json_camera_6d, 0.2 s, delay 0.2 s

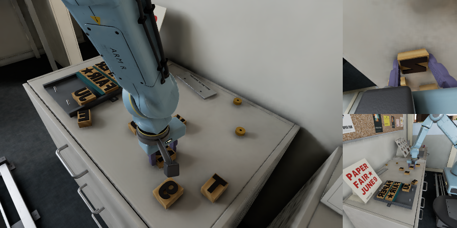R -41 109 500, -3 74 67, 79 -39 47, 50. Base. Camera 434, 2 -74 -67
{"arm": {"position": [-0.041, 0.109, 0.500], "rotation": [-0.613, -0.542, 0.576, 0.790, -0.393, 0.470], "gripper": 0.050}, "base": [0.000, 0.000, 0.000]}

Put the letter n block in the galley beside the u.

{"arm": {"position": [-0.041, 0.102, 0.494], "rotation": [-0.612, -0.542, 0.576, 0.790, -0.393, 0.470], "gripper": 0.040}, "base": [0.000, 0.000, 0.000]}
